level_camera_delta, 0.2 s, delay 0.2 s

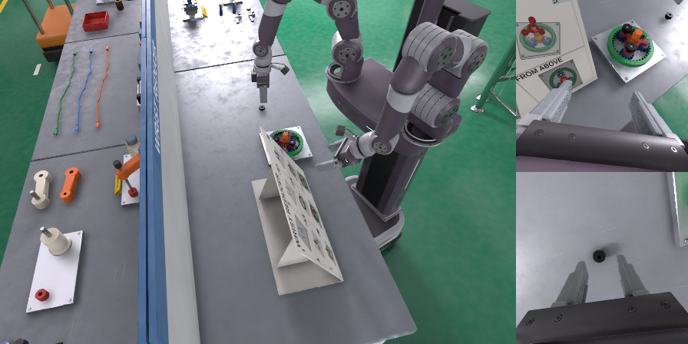R -15 894 1135, -1 100 -1, -2 -1 -100, 46. L 191 860 755, -61 71 36, 50 0 86, 90. Base. Camera 974, -3 77 63, 100 4 0

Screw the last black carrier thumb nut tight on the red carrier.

R492528517501481500500 L500500500 B500500500
